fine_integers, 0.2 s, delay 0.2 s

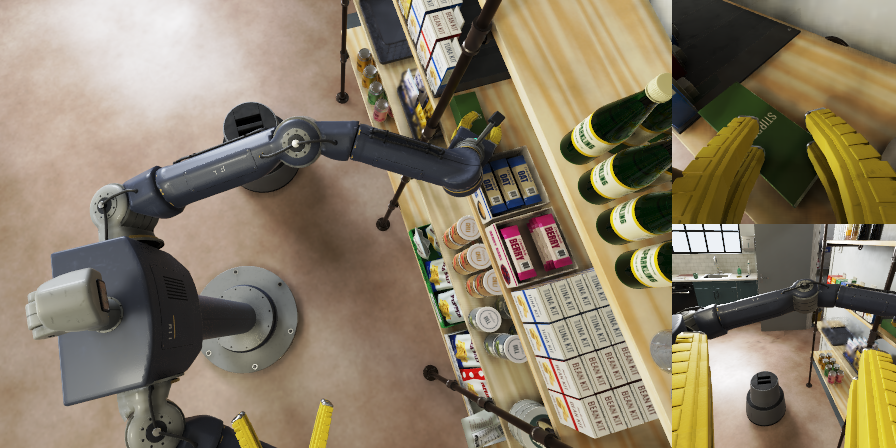R 336 -231 285, 11 99 -7, 99 -11 -10, 110. L 924 254 61, 60 60 -53, 71 -71 0, 38. Camera 454 -116 992, 6 22 -97, 97 -24 0
33641,-23106,28539,-13848,-11216,-11811,11012,92387,25427,6099,-22771,-9435,-12662,3772

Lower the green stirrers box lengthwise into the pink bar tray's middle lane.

33709,-23091,28522,-13853,-11214,-11804,11014,91358,25242,5352,-25465,-6933,-12373,3680
